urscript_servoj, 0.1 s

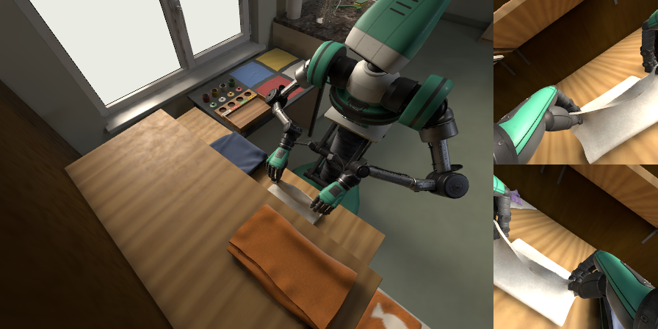R joints 28 39 -40 126 8 -67 53, 507 -89 103, 30 16 -94, 94 8 32, 0, tips 15 38 126, 21 53 126, 5 52 127, -13 47 121, -27 49 109. L joints 33 47 -45 126 10 -64 60, 508 103 102, 31 -16 -94, -94 8 -32, 0, tips 15 -42 126, 22 -53 127, 4 -50 127, -12 -42 119, -28 -49 109. Torso joints 224. Base. Camera 944 204 949, -39 -43 -81, -69 72 -6
servoj([0.4856, 0.6833, -0.6914, 2.1992, 0.1357, -1.1641, 0.9203]) # right
rq_move(255) # right
set_thumb([0.015, 0.038, 0.126]) # right
set_index([0.021, 0.053, 0.126]) # right
set_middle([0.005, 0.052, 0.127]) # right
set_ring([-0.013, 0.047, 0.121]) # right
set_little([-0.027, 0.049, 0.109]) # right
servoj([0.5763, 0.8158, -0.7917, 2.2066, 0.1692, -1.1138, 1.0472]) # left
rq_move(255) # left
set_thumb([0.015, -0.042, 0.126]) # left
set_index([0.022, -0.053, 0.127]) # left
set_middle([0.004, -0.050, 0.127]) # left
set_ring([-0.012, -0.042, 0.119]) # left
set_little([-0.028, -0.049, 0.109]) # left
set_torso([0.224])
set_base([0.000, 0.000, 0.0000])

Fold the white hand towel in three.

servoj([0.4845, 0.6845, -0.6909, 2.2028, 0.1357, -1.1662, 0.9207]) # right
set_thumb([0.022, 0.087, 0.096]) # right
set_index([0.018, 0.026, 0.112]) # right
set_middle([0.005, 0.036, 0.118]) # right
servoj([0.5751, 0.8173, -0.7913, 2.2104, 0.1684, -1.1157, 1.0481]) # left
set_thumb([0.022, -0.091, 0.096]) # left
set_index([0.018, -0.023, 0.111]) # left
set_middle([0.005, -0.034, 0.118]) # left
set_little([-0.027, -0.049, 0.109]) # left
